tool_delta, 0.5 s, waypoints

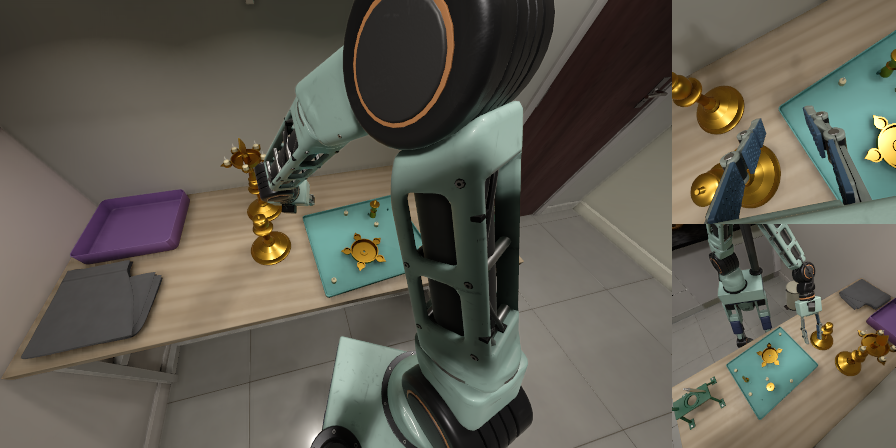R -115 517 504, 2 80 60, 100 0 -3, 55. Base. Camera 1504, 0 78 62, 100 0 0

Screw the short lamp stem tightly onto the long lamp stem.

R540671576495458507500
